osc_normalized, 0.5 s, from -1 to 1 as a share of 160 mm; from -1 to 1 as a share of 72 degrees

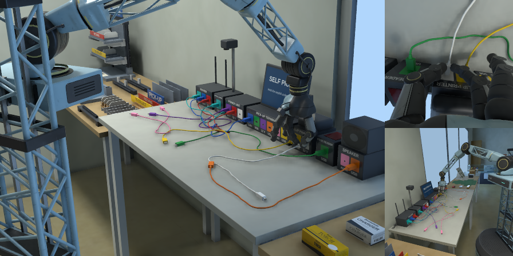R 652 -553 56, 8 -2 -100, 33 94 1, 6, tips 0 -16 175, 30 95 176, 0 13 177, -30 95 176. Base. Camera -932 -1194 705, 78 53 -33, 55 -83 -4

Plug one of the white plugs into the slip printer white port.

[-0.007, 0.009, 0.000, 0.000, 0.000, 0.000, 0.88, 0.000, -0.196, 0.094, 0.000, 0.000, 0.000, 0.000, 0.285, 0.182, 0.000, 0.000, 0.000, 0.000, 0.000, 0.000]
